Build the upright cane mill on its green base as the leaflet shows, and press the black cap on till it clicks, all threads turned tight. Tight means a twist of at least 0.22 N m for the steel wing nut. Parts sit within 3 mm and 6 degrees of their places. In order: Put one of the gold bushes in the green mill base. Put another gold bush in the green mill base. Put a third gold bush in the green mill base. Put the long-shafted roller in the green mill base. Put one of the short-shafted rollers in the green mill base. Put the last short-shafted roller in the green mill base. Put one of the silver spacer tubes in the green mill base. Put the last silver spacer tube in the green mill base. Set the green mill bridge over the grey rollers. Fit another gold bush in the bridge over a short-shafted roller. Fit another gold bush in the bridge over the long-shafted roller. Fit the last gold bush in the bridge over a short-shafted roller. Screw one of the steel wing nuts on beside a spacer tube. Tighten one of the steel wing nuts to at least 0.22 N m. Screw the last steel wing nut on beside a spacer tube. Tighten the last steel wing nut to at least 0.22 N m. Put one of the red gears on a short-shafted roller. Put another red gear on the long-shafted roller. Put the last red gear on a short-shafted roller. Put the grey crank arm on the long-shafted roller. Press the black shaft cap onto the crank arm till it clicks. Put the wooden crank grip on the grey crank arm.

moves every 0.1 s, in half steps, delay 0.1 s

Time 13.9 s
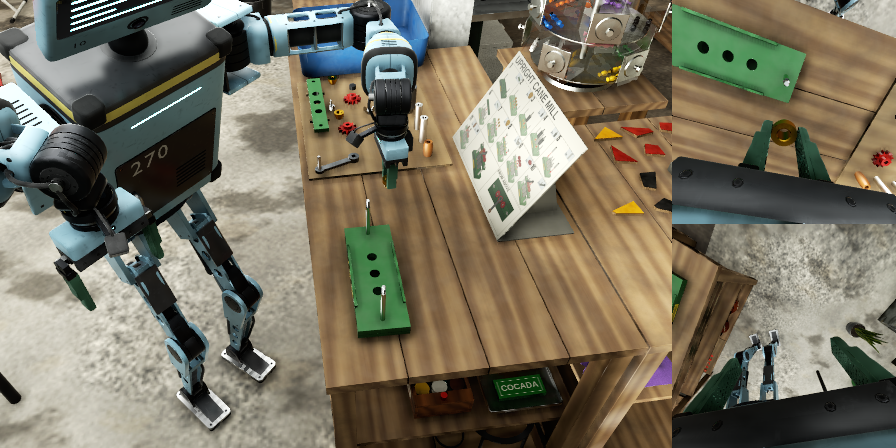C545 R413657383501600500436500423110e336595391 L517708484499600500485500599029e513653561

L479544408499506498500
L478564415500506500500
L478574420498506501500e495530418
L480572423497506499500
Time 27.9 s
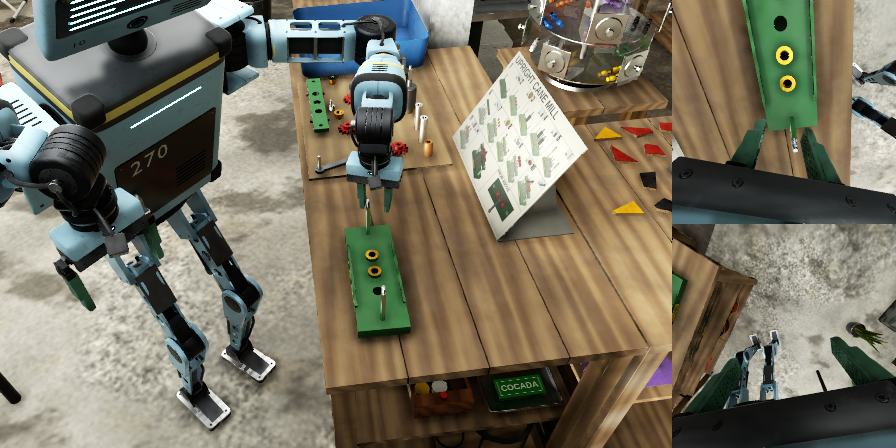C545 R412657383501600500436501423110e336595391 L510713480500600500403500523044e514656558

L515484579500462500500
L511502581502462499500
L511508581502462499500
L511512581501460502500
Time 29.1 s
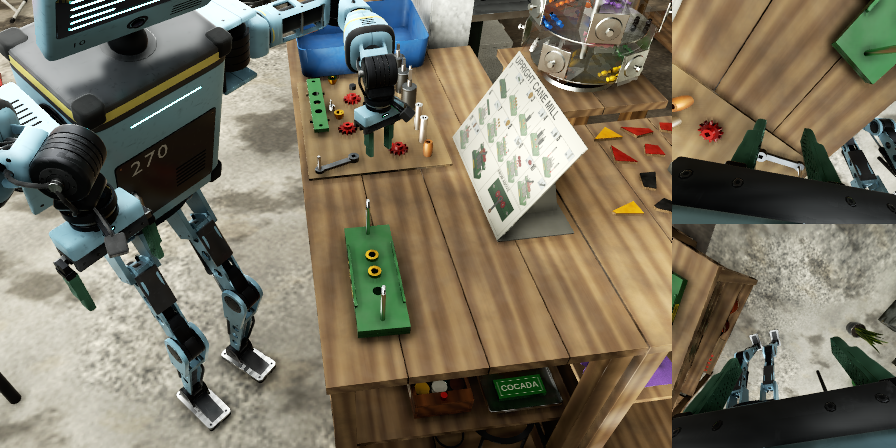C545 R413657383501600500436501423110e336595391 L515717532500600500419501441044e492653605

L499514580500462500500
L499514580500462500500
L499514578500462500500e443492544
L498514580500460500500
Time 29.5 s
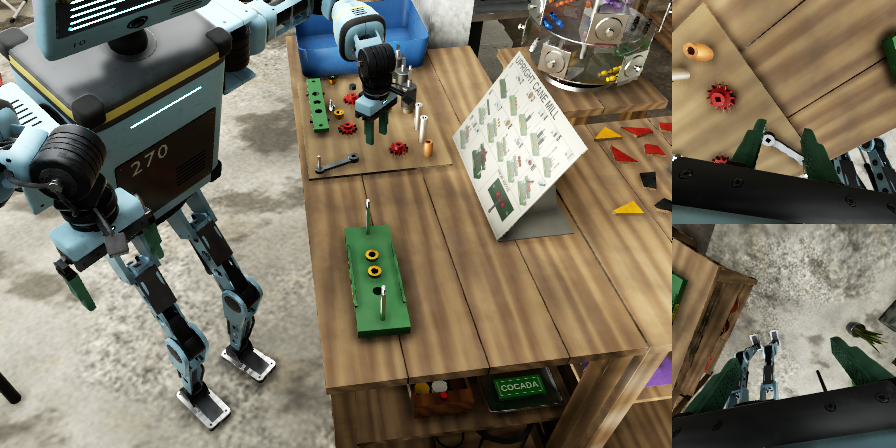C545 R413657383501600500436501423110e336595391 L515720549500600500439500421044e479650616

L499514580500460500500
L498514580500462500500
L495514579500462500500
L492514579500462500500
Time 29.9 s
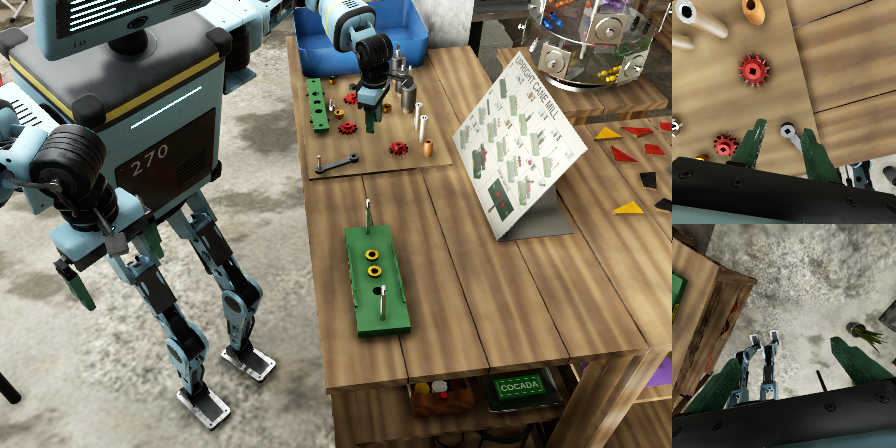C545 R413657383501600500436501423110e336595391 L514723566500600500465500406044e466647624

L490514578500462500500e441494525
L487512577500462500500
L486512579500462500500
L483514578503462501500
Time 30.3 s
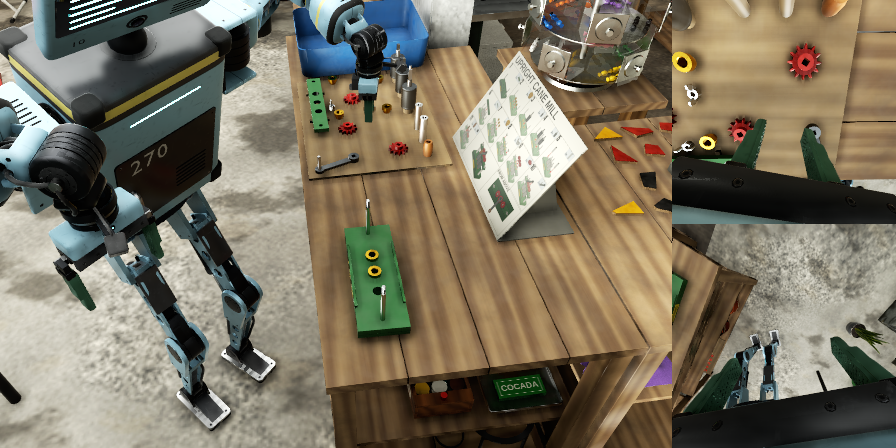C545 R413657383501600500436500423110e336595391 L511726583500600500493500400044e454645628

L485514577502462499500e449494513
L485514577500462500500e450498510
L485514577500460500500e453498508
L483514578500462500500e459498506
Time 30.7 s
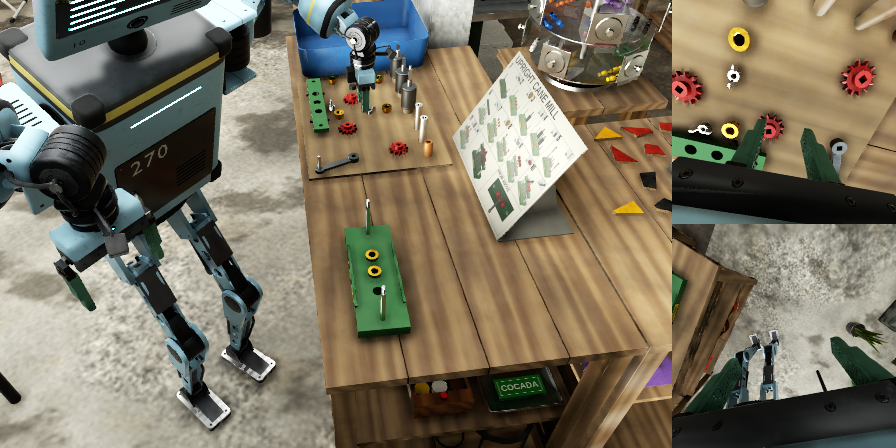C545 R413657383501600500436500423110e336595391 L508729600499600500522500402044e444644630

L485512577500462500500e463498506
L482514579500462500500e464500503
L481514577500462500500e466500503
L478514576500462500500e468502502
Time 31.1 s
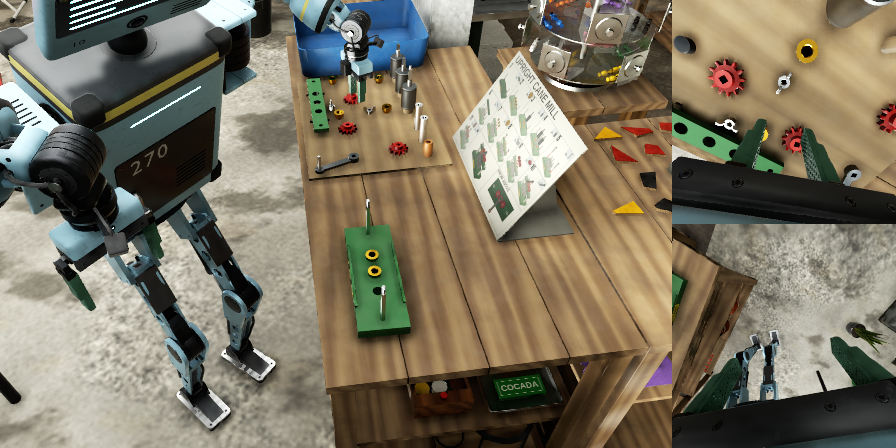C545 R413657383501600500436500423110e336595391 L504732616500600500548500413044e436644631

L475512575500460500500e470504503
L474514576500462500500e472506502
L474514576500462500500e474506501
L472514577502462499500e478508499
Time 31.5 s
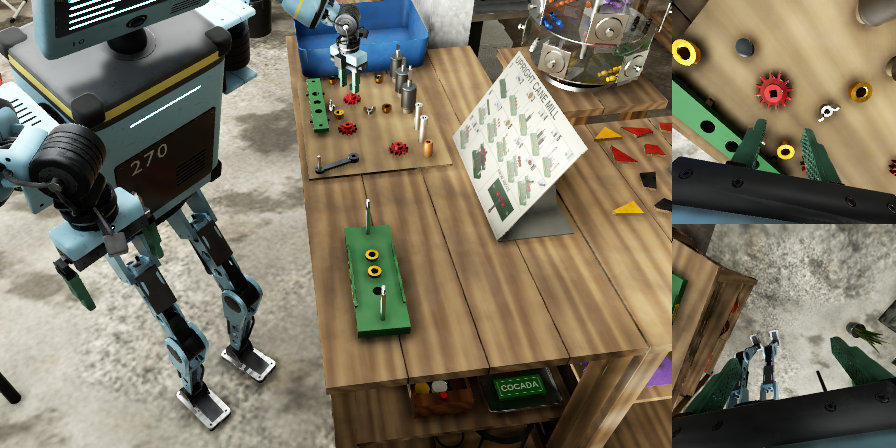C545 R413657383501600500436500423110e336595391 L499735633500600499571500430044e430646631

L472514577502462499500e480510500
L472514577500462500500e485512500
L472514577500460500500e489514501
L469516576500460500500e491516500
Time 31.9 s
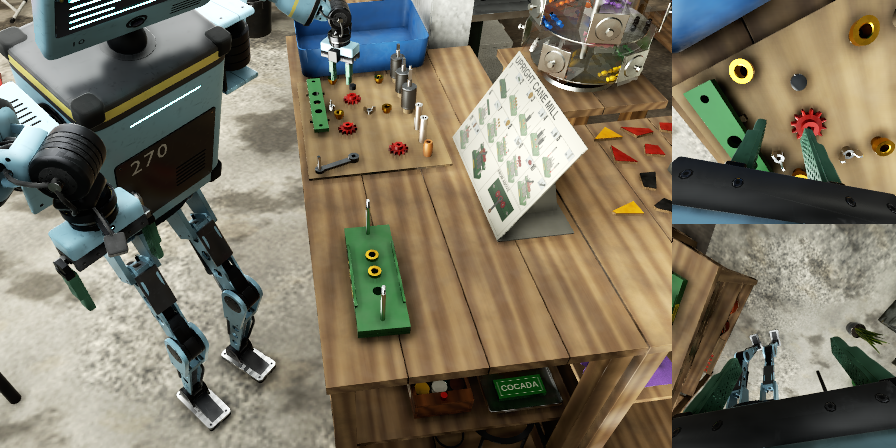C545 R413657383501600500436500423110e336595391 L493738649500600500589500454044e426648631

L467516575500462500500e491518500
L469514567500466500500e496516500
L476510553500474500500e500514500
L485506534502482499500e500510500
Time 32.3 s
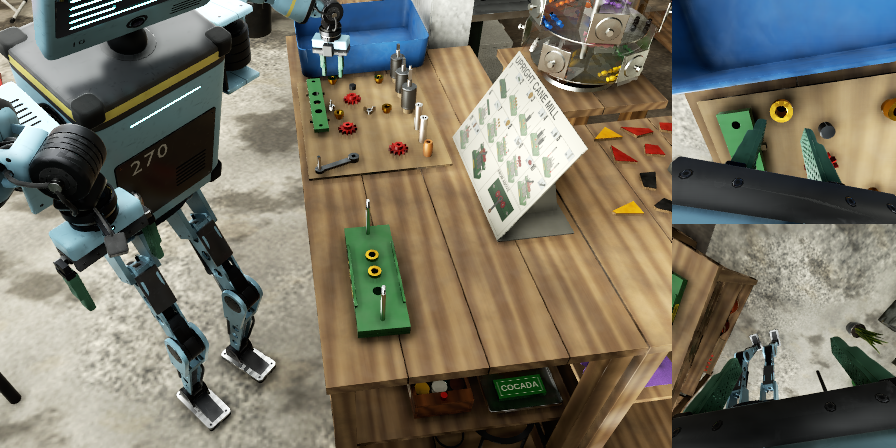C545 R412657383501600500436500423110e336595391 L487741663500600499597500477044e425652631

L493502514
hold
L500500500
hold
L504508500
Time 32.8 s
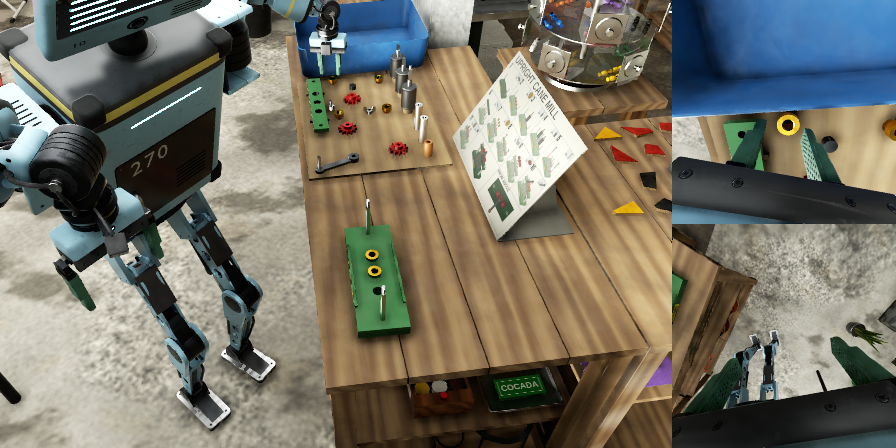C545 R413657383501600500436500423110e336595391 L486741665500600500598500480044e425652631

L509520500499500503500
L509528500
L506528499
L502520499
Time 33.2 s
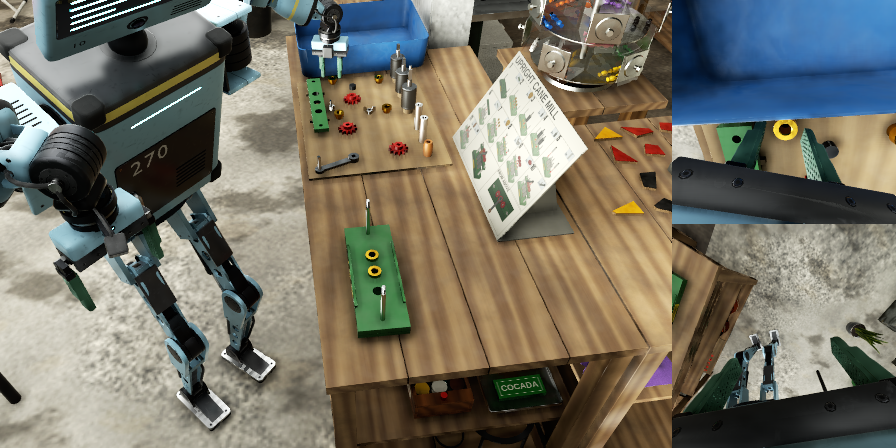C545 R413657383501600500436500423110e336595391 L487746665499600499598501480044e428655631

hold
hold
hold
L500500500500500500460
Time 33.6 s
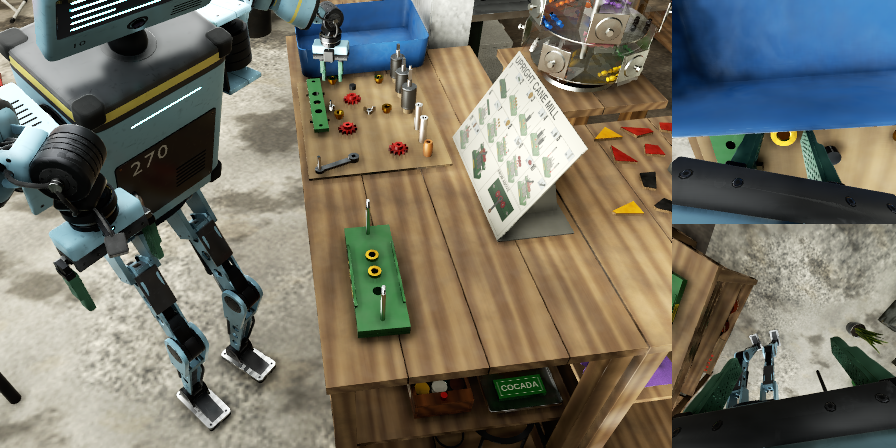C545 R413657383501600500436500423110e336595391 L487747665499600500598501480044e429656631

L500500500500500500460
L500500500500500500466
hold
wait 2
L503474492500502500500
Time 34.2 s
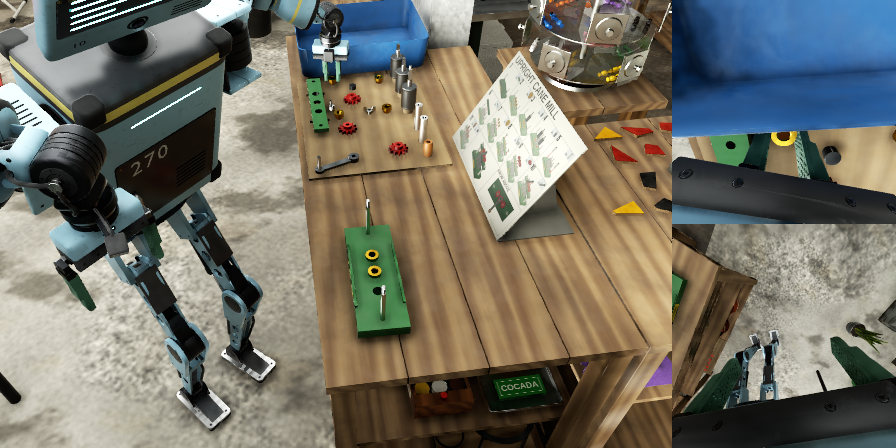C545 R413657383501600500436500423110e336595391 L487747665499600500598501480028e429656631

L508450479500506500500
L520448449500514500500e487462500
L533460419500522500500e496468500
L537470404500526500500e504472500
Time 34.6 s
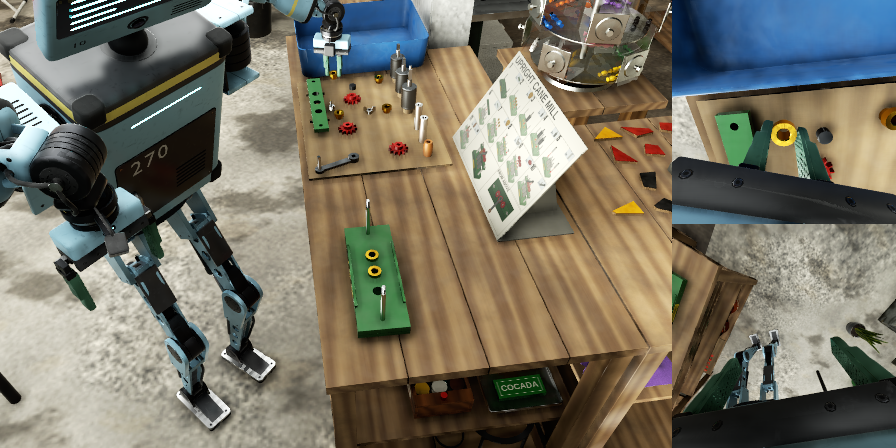C545 R412657383501600500436500423110e336595391 L490739657500600500596500473028e426648631

L535476400500528500500e511476499
L534480398500528500500e517482499
L533480396500528500500e526486499
L533480396498528501500e529488500
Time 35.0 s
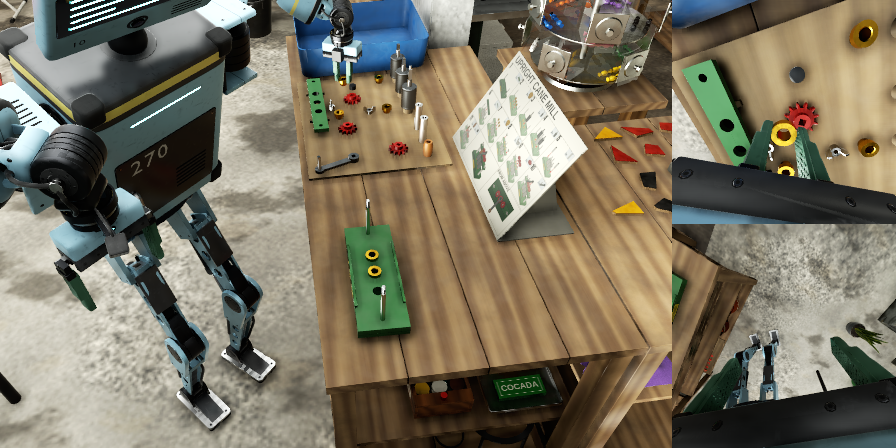C545 R413657383501600500436500423110e336595391 L498734636499600501589501454028e430644631

L532480397498528501500e535492499
L532482397500528500500e539496498
L528482399500528500500e542498496
L524482396498528501500e547500496
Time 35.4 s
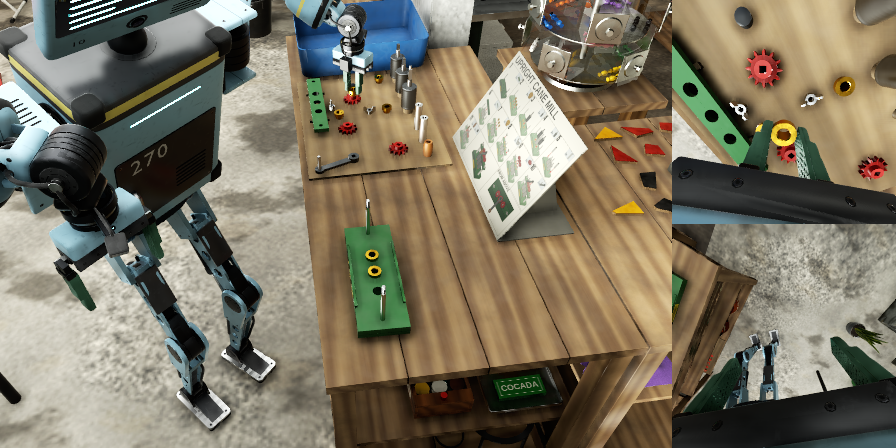C545 R413657383501600500436500423110e336595391 L504730614499600501577501437028e438642631

L522480395498528501500e550504494
L522480395500528500500e556506492
L520482396500528500500e559510490
L518482392498528501500e566512485
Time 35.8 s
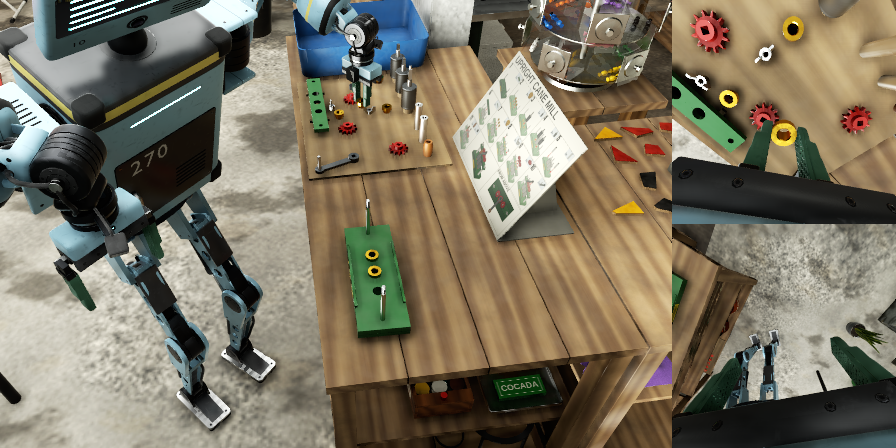C545 R413657383501600500436500423110e336595391 L509726592499600501562501422028e450644629

L519482394500528500500e572514480
L519482394500530500500e580516472
L518478392499530498500e581518467
L514482392498528501500e582520462
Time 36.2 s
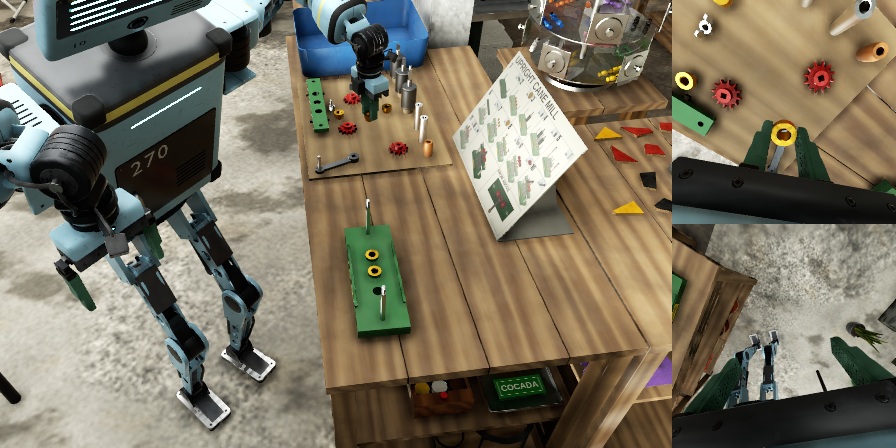C545 R413657383501600500436500423110e336595391 L513721569499600501544501410028e466647623

L513482395498528501500
L510482394500528500500
L506480394500528500500
L503480393500528500500
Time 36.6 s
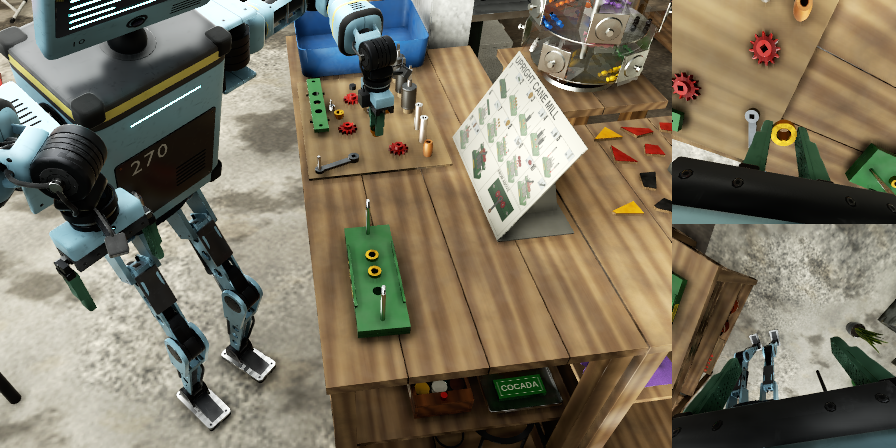C545 R413657383501600500436500423110e336595391 L516718546500600501524501403028e484651612

L502480391498530501500
L503482393498528501500
L501482394500528500500
L501480394500528500500
